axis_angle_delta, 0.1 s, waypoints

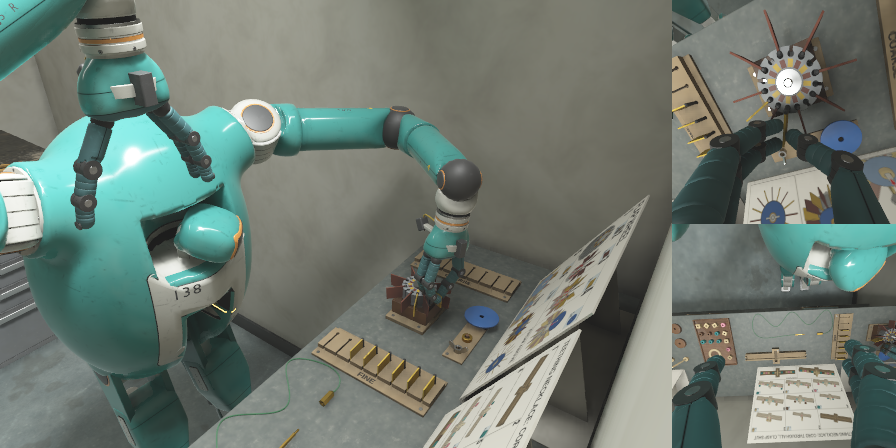R 270 -140 436, 0 1 -100, 0 100 1, 126, tips 0 -75 146, 12 74 147, -12 74 147. L 435 307 91, -5 -7 -100, 41 91 -8, 2, tips 0 10 144, 12 -9 146, -12 -9 146. Base. Camera 742 -399 660, -54 69 -48, 79 61 -2

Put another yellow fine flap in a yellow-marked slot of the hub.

right position: 0.0 0.0 0.0; rotation: -0.99 0.07 0.12 0.3
left position: -0.8 -1.8 1.1; rotation: 0.03 -0.13 -0.99 6.9; thumb: 0.0 0.0 0.0; index: 0.0 0.0 0.0; middle: 0.0 0.0 0.0
base: 0.0 0.1 0.0
